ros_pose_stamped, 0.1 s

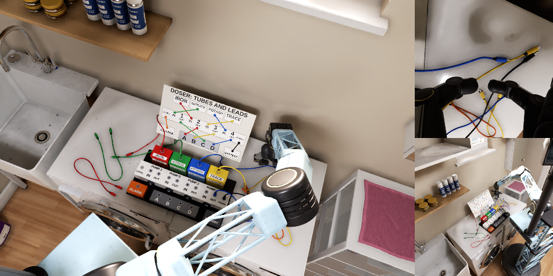R 849 -52 81, 4 -9 -100, 57 -82 9, 16, tips 0 -22 157, 30 122 159, 0 17 159, -30 122 159. Base. Camera 169 -161 1401, 39 28 -88, 64 -76 5
pose: {position: {x: 0.8488, y: -0.0524, z: 0.0808}, orientation: {x: 0.953, y: 0.299, z: 0.005, w: 0.047}}
gripper: {position: 0.0155}
thumb: {thumb_x: 0.0000, thumb_y: -0.0218, thumb_z: 0.1574}
index: {index_x: 0.0303, index_y: 0.1221, index_z: 0.1594}
middle: {middle_x: 0.0000, middle_y: 0.0170, middle_z: 0.1593}
ring: {ring_x: -0.0303, ring_y: 0.1222, ring_z: 0.1593}
base: {forward: 0.0000, left: 0.0000, turn_left: 0.000}

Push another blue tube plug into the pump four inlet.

pose: {position: {x: 0.8594, y: -0.0565, z: 0.0741}, orientation: {x: 0.906, y: 0.421, z: 0.011, w: 0.045}}
gripper: {position: 0.0097}
thumb: {thumb_x: 0.0000, thumb_y: -0.0203, thumb_z: 0.1569}
index: {index_x: 0.0303, index_y: 0.1235, index_z: 0.1584}
middle: {middle_x: 0.0000, middle_y: 0.0141, middle_z: 0.1580}
ring: {ring_x: -0.0303, ring_y: 0.1236, ring_z: 0.1583}
